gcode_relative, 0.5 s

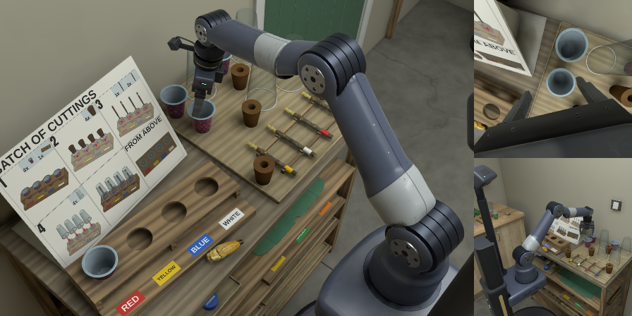R 690 9 139, 14 14 -98, 66 -75 -1, 92. Base. Camera -55 625 1139, 43 -44 -79, -71 -71 1

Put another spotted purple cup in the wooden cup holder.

G91 G1 X5.2 Y-12.7 Z-10.0 A0.0 B-0.1 C-1.2 S91.7
